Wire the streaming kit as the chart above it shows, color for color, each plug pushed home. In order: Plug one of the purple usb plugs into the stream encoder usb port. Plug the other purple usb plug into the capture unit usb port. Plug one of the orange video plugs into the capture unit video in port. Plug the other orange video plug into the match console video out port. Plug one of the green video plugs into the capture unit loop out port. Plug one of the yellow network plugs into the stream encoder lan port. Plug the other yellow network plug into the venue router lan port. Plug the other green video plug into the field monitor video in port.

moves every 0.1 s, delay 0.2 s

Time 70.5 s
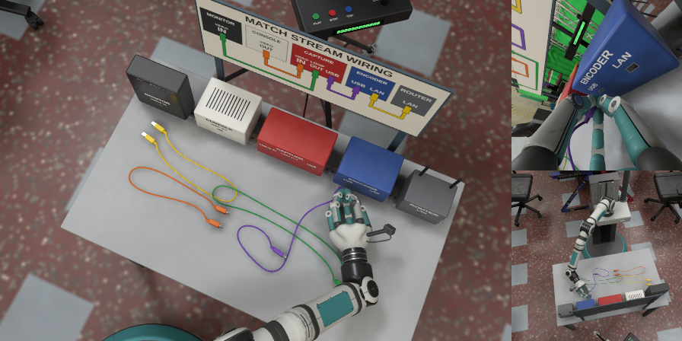C572 R554836343494517598461590482011t500491647i506501646m508513646r493514645l487493646e486761246

Rt500508496i491500494m496492495r502491496l508505495
Rt500507496i492500495m497493496r501492496l506505496
Ri493499496r501493497
R498497499499500497500t500506497m497494497l505505497
R496491495495502488500r500494498
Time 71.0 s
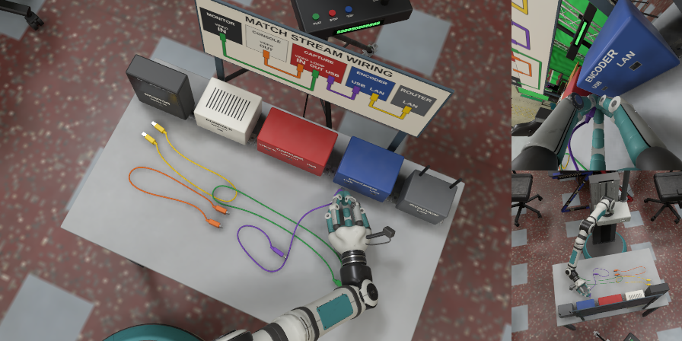C572 R553834342494517598462591482009t500492646i505502645m508513645r494514645l488493645e486759245

R494487493490503479500i494499497
R492487493487502473500l505505497
R492491496485500470500t500506497m497494497
R493495498484498468500
R494498498483496468500
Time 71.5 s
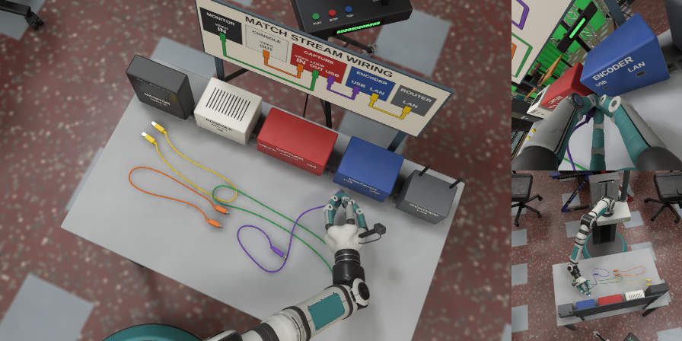C572 R551831339506534594496594466010t500491647i505501645m508513646r494514645l487493646e480741245

R494500499483495469500
R495502499482493469500
R495505500481492470500
R495509500480491471500
R494512500479489472500
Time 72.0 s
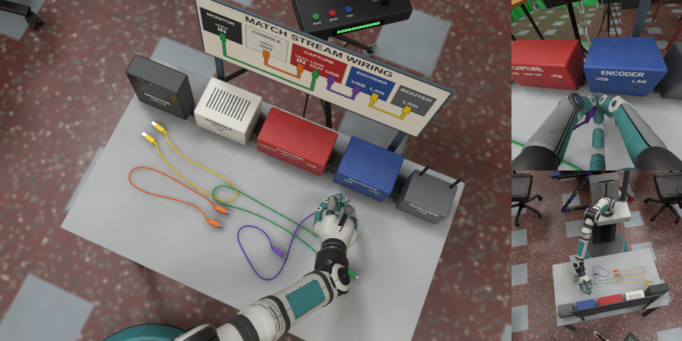C572 R549832338523554581549565443010t500492647i505501645m508513646r494514645l487493646e471730247

R495515500480489476500
R497516500486492484500
R498515499492496492500
Rm498494497
R499501499
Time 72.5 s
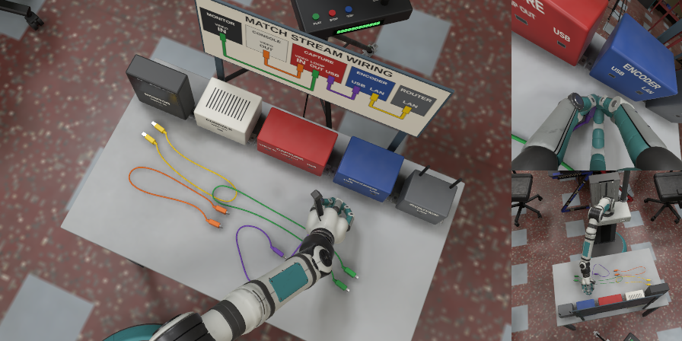C572 R548841338533566568575525439010t500491647i505501645m508513646r494514645l487493646e468729251

R499499499500500500500
hold
hold
R500500500
R499501500t500505497i494499497l505504497
R499501499t500502498i499497499m498496499r499495499l503504499
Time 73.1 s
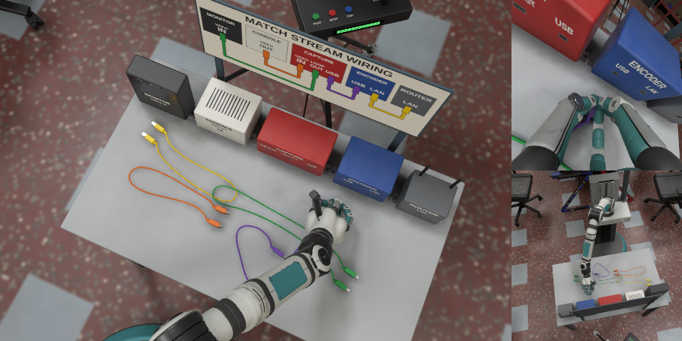C572 R548842338533566568576525439010t500491647i505501645m508513646r494514645l487493646e468730252

Rt500497499i505495500m500498500r498497500l500503500
Rt500494500i509494501m501499501r498498501l499503501
Rr498498501
Rm500499500r498497500
Rt500498500i504498501m501501500r498497499l499503499
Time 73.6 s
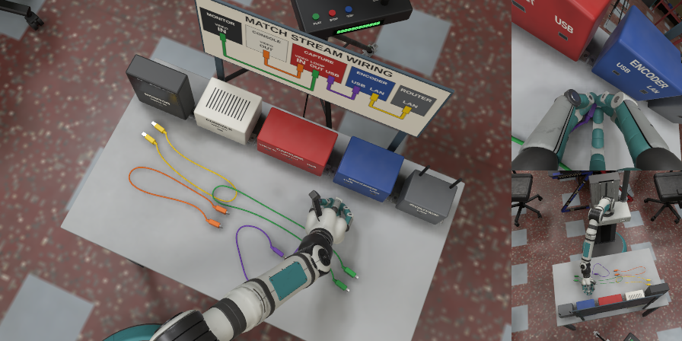C572 R548842338533566568575525439015t500486647i512497646m509513647r492515647l485493647e468730252

Rt500497500i504499501m501502500r497498499l498503499
Ri503499500l498504498
Rl498504499
Rt500498500i502499500m501502500r498498499l498503499
Rt500496500i503499500m502503500r497500498l497502499
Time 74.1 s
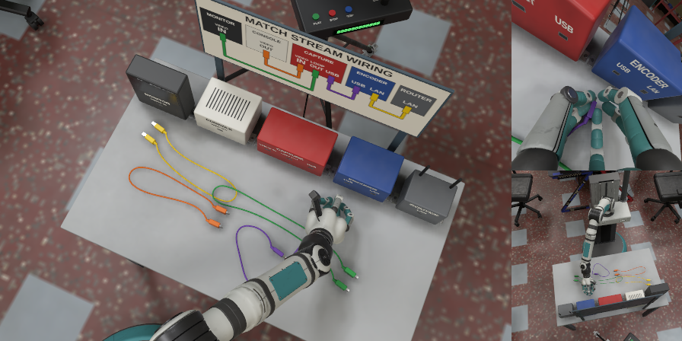C572 R548842338533566568576525439020t500482647i517495646m510514647r489516648l481494647e468730252

Rt500497500r497500498
Rl498502499
Rt500498500i502499500m502502500r498501499l498501499
Rt500497500i504499500m502503500r498502499l496500499
Ri503499500
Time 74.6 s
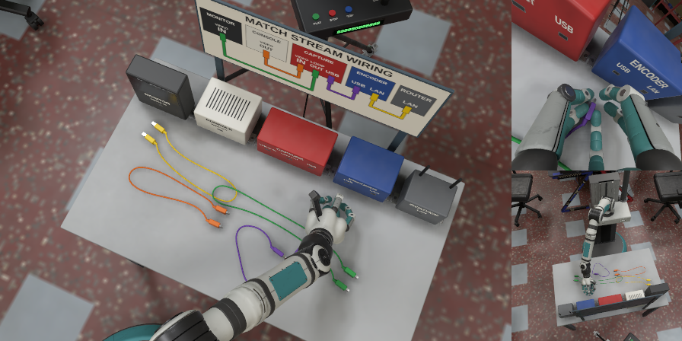C572 R548842338533566568576525439028t500478647i520493646m512517647r485518646l478494646e468730252

Rr499502500l497500500
R499499498500499500500r501501501l500499501
R497499495498498500500l502498501
R496500492497497500500
R496501490497496500500
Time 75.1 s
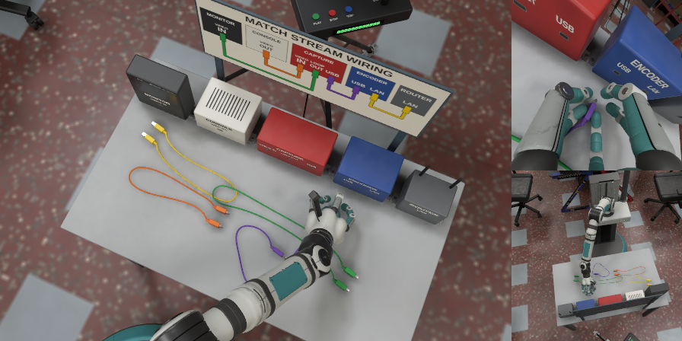C572 R547842338532567567576524440032t500476647i522493646m514519647r485520646l476493646e468729251

R496501491497496501500
R497500495
hold
hold
hold
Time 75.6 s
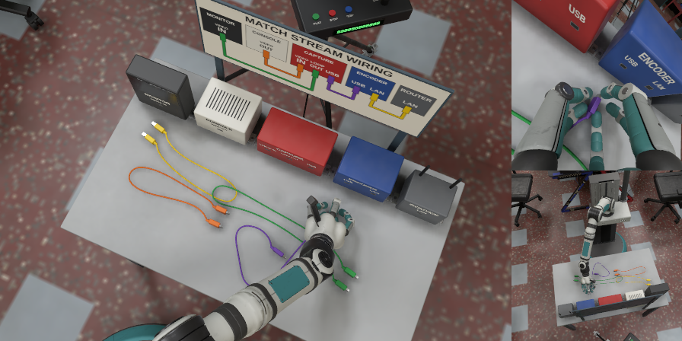C572 R546843334528570566579522443032t500476647i523493646m514519647r486520646l477492646e468728250

R499495499
R499492499
R498493497498503500500
R497496495497506501500
R497500496
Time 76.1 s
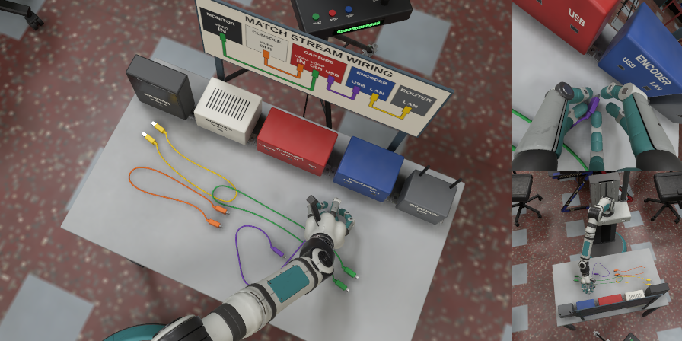C572 R546841334530571564577521440032t500476647i523493646m514519647r486520646l477492646e467727250

R499504498499502501500
R500505498
R499503499t500502500i499501500m499498500l501501500
R499502498t500501500i499500500m499499500l500501500
R499501498t500504498i495502497m497495497r503496498l505502498
